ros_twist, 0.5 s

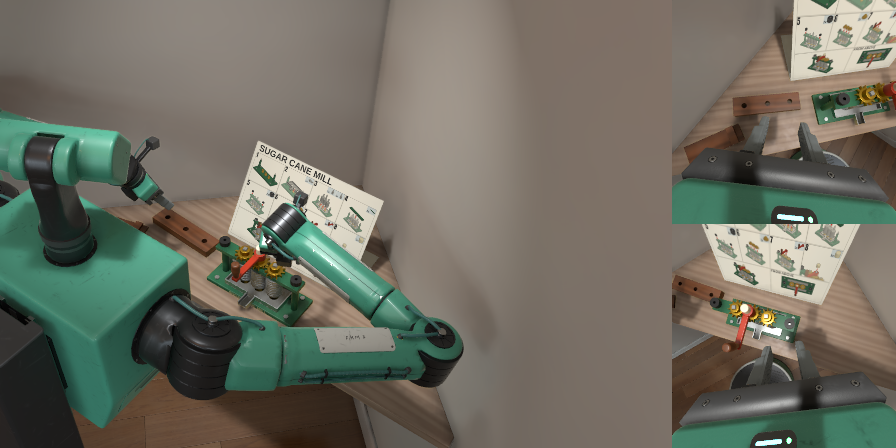R 495 -123 271, 38 19 -90, 44 -90 0, 34. L 514 273 210, 50 -18 -85, -34 -94 0, 44. Base. Camera -395 -699 1443, 63 33 -71, 54 -84 8

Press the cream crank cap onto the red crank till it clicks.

right_twist: {linear: {x: -0.002, y: -0.006, z: -0.012}, angular: {x: 0.00, y: 0.00, z: 0.00}}
right_gripper: {position: 0.034}
left_twist: {linear: {x: 0.001, y: 0.001, z: -0.001}, angular: {x: 0.00, y: 0.00, z: 0.00}}
left_gripper: {position: 0.044}
cmd_vel: {linear: {x: 0.000, y: 0.000}, angular: {z: 0.000}}
